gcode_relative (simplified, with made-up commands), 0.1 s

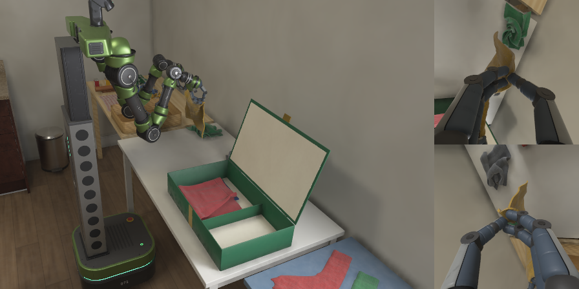R 541 -139 391, 42 0 -91, -87 26 -41, 0, tips 0 -7 145, 12 7 147, -12 0 140. L 538 98 389, 42 0 -91, 88 25 41, 0, tips 0 10 145, 12 -4 146, -12 -4 146. Base. Camera -331 -1954 1185, 42 77 -47, 89 -46 5

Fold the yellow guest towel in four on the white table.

G4 P0
